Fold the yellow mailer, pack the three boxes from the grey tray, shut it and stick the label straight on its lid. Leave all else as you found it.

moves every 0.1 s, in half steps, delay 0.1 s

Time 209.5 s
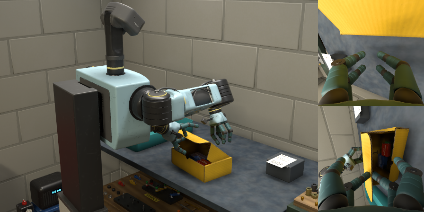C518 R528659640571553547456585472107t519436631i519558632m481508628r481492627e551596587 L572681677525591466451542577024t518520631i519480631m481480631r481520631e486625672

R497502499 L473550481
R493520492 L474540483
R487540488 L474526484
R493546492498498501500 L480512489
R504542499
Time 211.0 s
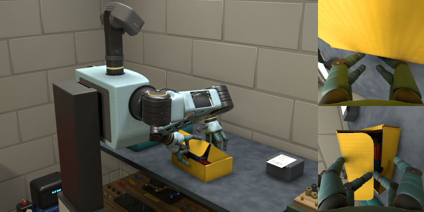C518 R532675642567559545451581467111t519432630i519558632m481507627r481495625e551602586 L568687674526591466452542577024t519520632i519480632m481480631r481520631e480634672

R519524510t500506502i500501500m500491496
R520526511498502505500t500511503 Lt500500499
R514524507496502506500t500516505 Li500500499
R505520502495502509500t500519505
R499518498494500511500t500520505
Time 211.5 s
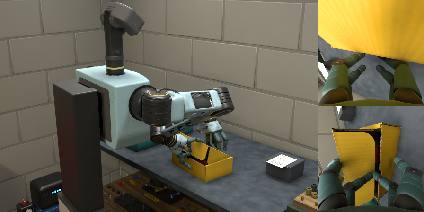C518 R534679643566562543449579465108t519435630i519559631m481510629r481498624e551603585 L568687674526591466452542577024t519520631i519480631m481480631r481520631e480634672

R499518498493500514500t500519506 Lt500499500
R499518496493500514500t499515506
R493516494494500513500t499512506
R493514494496502512500t499510504r500496502 L496500495
Rt500511504
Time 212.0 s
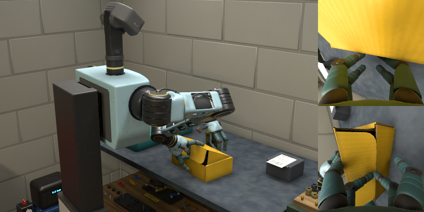C518 R533681643562567540444574462110t518433632i519559631m481510630r481498624e552604584 L568687674526591466452542577024t518520631i519480631m481480631r481520631e480634672

Rt500514503
hold
R502508499500500504500 Li500500501
hold
R502504499504500499500
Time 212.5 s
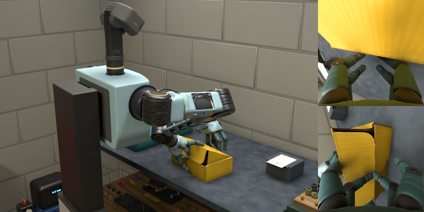C518 R533682642561568540443573462111t518433630i519559631m481509629r481498624e552604584 L568687674526591466452542577023t518520631i519480631m481480631r481520631e480634672

R503496497509498490500
R506490498513498484500
R511486500513498484500
R512486502510500487500t500511503m500486493 Lt501500500
R510492504t500508502m500484492 Lt500501500
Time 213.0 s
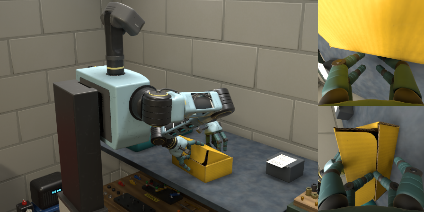C518 R534680643566561545450580465105t518438632i519559631m481512630r481499624e552604585 L568688674525591466451542577024t519519631i519479632m481480631r481520631e480634672

R508498503502502499500r500497502 Li500501499
hold
R503502501r500498501
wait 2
R505500502
R509500505
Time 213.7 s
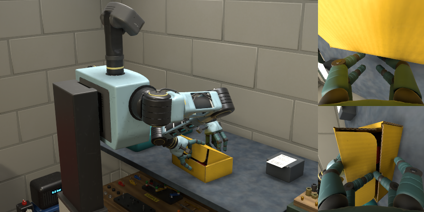C518 R535680643566560545451580466105t518438632i519559631m481512630r481498623e552604585 L568688674526591466452542577024t518520631i519480631m481480631r481520631e480634672

R509500505502500499500
hold
hold
R502500499
hold
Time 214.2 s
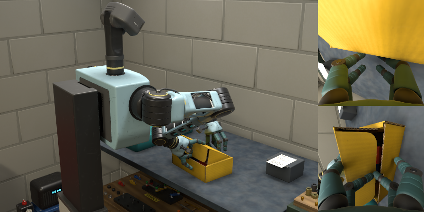C518 R536680644567559546452581466104t518439632i519559631m481511630r481499623e552603585 L568688674526591466452542577024t518520631i519480631m481480631r481520631e480634672

hold
Rt500507500
Rt500507499 Li500499500
hold
Rt500505500
Lt500499501
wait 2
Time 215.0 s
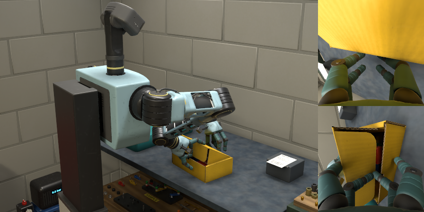C518 R536680644566559545451580466103t518440630i519559631m481510630r481499623e552603585 L568688674525591466451542577024t518520632i519479631m481480631r481520631e480634672

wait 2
R499502496498502505500 Lt500500499
R495504493495502509500 Li500501501
R494504491493500514500
R494506491491500515500
R494506491490500517500e510488487 Lt501501500i500501500
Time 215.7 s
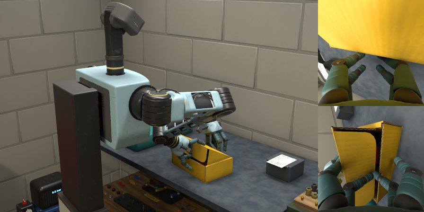C518 R535680643563565543447576463105t518438629i519559631m481510630r481499623e553603583 L568688674526591466452542577023t518519631i519480632m481480631r481520631e480634672

R492508490489502520500
R490508491487502520500 Li500501499
R490508491487502520500
R493506494492500516500
R496506495 Lt499500500
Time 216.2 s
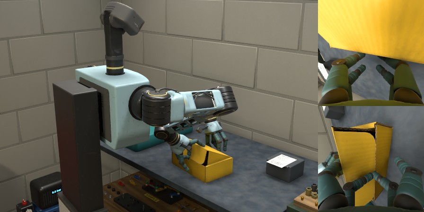C518 R533681642556574537439567457109t518434628i519559631m481507628r481497623e554601581 L568688674526591466452542577024t519520631i519480631m481480631r481520631e480634672

hold
hold
hold
R499498496505502496500
R497490497511502485500
R499482498517502478500
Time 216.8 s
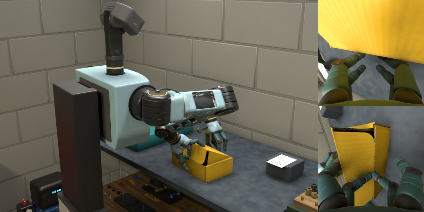C518 R533681642556574538439567458109t518434628i519559631m481507628r481496624e554601582 L568688674525591466451542577024t518520631i519480631m481480631r481520631e480634672

R500474500519500473500
R503472501519500473500t500506501
R506474504518500475500t500504500
R509480505514500481500t500504499 Li500499500
R509486507511500485500t500504499
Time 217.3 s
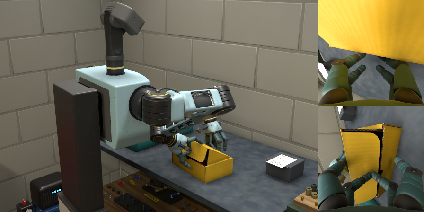C518 R534676642568557547453582468099t518445630i519559632m481506628r481495625e552601585 L568688674525591466452542577023t518520631i519480631m481480631r481520631e480634672

R509494507t500504499
R509500505505502491500t500504499
hold
hold
hold
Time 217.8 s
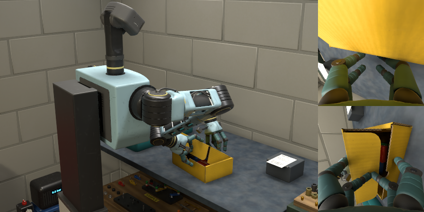C518 R536675643571552548457586471096t518447628i519559632m481506628r481495624e551602586 L568688674525591466452542577024t518520631i519480631m481480631r481520631e480634672

Lt501500500
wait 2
R499508498 Lt500499500
R499514498
R499520498497500503500
R499522498497500508500
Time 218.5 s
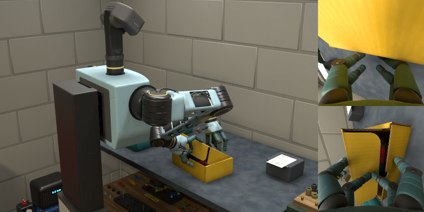C518 R536677643571552548457585470096t518448628i519559632m481506628r481495624e550603587 L568688674526591466452542577024t519520631i519480631m481480631r481520631e480634672

R497520497494500511500
R497518497491500515500
R497514497488500518500
R497512497488500518500 Li500500501
R499508498491500515500
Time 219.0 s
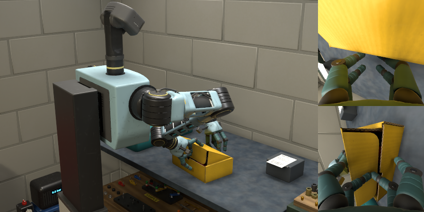C518 R535680643566561545450579466096t518447628i519559632m481506628r481495624e552603585 L568688674525591466452542577024t519520631i519480631m481480631r481520631e480634672

hold
hold
hold
hold
R495504498495500509500 Lt499500500i500500499
R489506494488500518500
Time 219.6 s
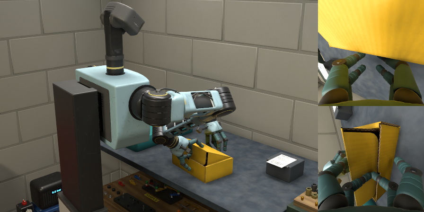C518 R535680643563564544447577464096t518447628i519559632m481506628r481495624e553603584 L568688674526591466452542577023t519520631i519480632m481480631r481520631e480634672

R485508491484500526500
R482508488482500529500 Li500499500
R482512488480500532500 Lt501500500i500499500
R480514487479500532500
R482516488479500532500
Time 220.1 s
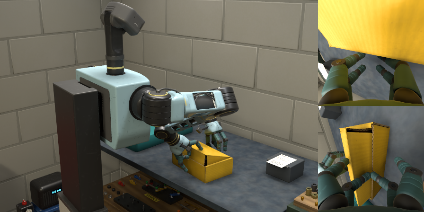C518 R531683640549580534434560455097t518446628i519559632m481504627r481492626e555601580 L568688674525591466452542577024t518520631i519480631m481480631r481520631e480634672

R483516490479500532500
R488518492482500529500
R491518493484500526500
R493516494487500520500 Li500501500
R494514496490500517500e501500497
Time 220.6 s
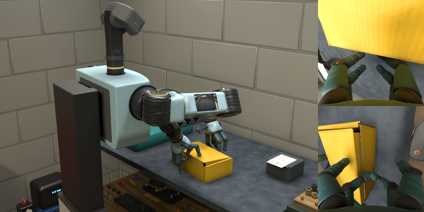C518 R529686639534591524425541449097t518446628i519559632m481504627r481492626e557602576 L568688674525591466451542577024t519520631i519479631m481480631r481520631e480634672

R495508498492500512500
hold
hold
hold
hold
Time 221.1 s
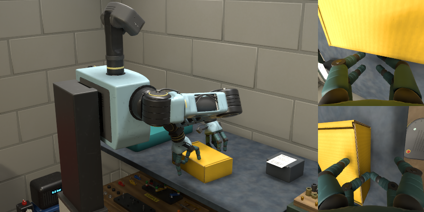C518 R528688638528594519423534447097t518446628i519559632m481504627r481492626e557601577 L568688674525591466452542577023t519520631i519480631m481480631r481520631e480634672

R495480493499502503500t500513503i500495500m500513504r500487505 L512458502503510501500t500499500i500501500m500502500r500497500
R497458486499504503500t500519503i500489500m500517505 L522420506508524503500m500501500r500499500
R524434479505504496500t500517502 L513406512512534504500
R557424475511500485500t500513500i500490499m500510502 L493418514517540504500
R585422474518498475500t500512500i500490499 L468444517519542503500
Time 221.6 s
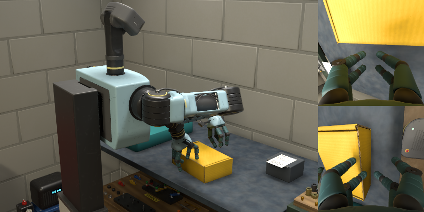C518 R532679636530593521422537449068t518465631i519549631m481519631r481480631e560596572 L570676676519593468464537586021t519519631i519481631m481481631r481519631e485625672

R598428476522496469500t500512501i500489500m500502500 L450464520518544501500
R610452473523496467500t500510501i500488500 L438478523518546501500
R618478472523496465500t500505500i500488500 L432484523520546501500
R624500469523496465500t500503500i500488500 L430488524520546501500
R625514469523496467500i500488500 L429490522520544501500
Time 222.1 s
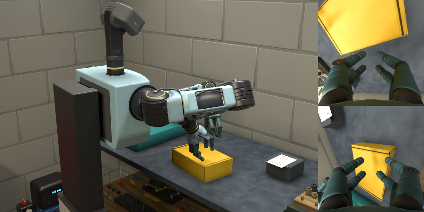C518 R552670632547581535433558454041t518478631i519535631m481521631r481479631e565590555 L560670680511596476489525596021t519519631i519481631m481481631r481519631e479629679

R625520467523496467500t500501500i500488500e510542412 L429490522520544501500
R627524466523496467500t500504499i500497499m500496499r500504499e503564402 L429490522518544501500e470516523
R628526464523496467500t500500499i500494500m500501500r500499500e497568406 L431490521518546501500e454514531
R629528463523496465500m500501500r500499500e488570412 L431490521518546501500e450504542
R628528464524496464500t500498500 L429490522520546501500e444496553
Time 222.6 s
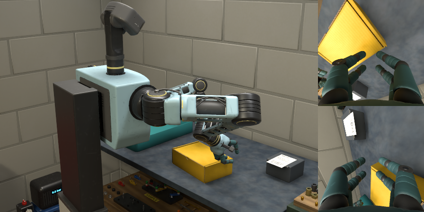C518 R578674627561563548449578463027t518480631i519524631m481520631r481480631e565600537 L546668685505599487520512597021t519519631i519481631m481481631r481519631e469633685

R628528465524496464500m500501500r500499500 L430490524520544501500e441486556
R628528465523496467500 L428490525520544501500e438478555
R620528467521494468500 L432492523518542501500e441474552
R585520474514496477500 L450494516512532502500e459478536
R545512484 L471498508
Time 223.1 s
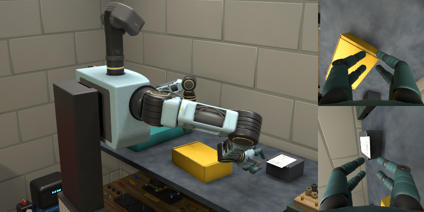C518 R605679621572538558470592476026t518479631i519521631m481521631r481479631e563609529 L533666690503600500548499588021t519519631i519481631m481481631r481519631e456630696

hold
hold
R500500500
hold
L497498499
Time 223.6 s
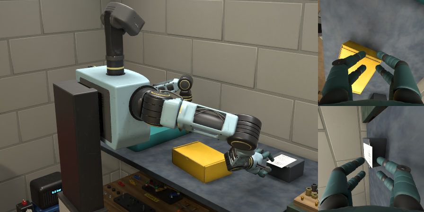C518 R609680619572535560473594478026t518479631i519521631m481521631r481479631e563610529 L531666691502600501553498585021t519519631i519481631m481481631r481519631e455629697

hold
R498498501 L500498500
hold
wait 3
R507508508
R518518517502500499500
